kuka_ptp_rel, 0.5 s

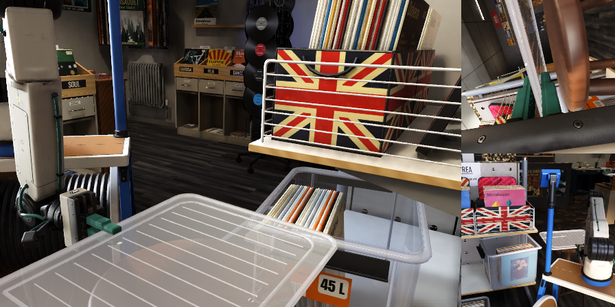R joints -22 59 138 -22 -105 84, 681 241 386, 72 69 -1, -1 0 -100, 10. Camera 1333 302 726, -93 22 -28, 22 97 2

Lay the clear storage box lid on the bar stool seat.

PTP_REL {A1 1.65, A2 0.05, A3 0.01, A4 -1.70, A5 0.13, A6 -0.45}
GRIP(0.1)
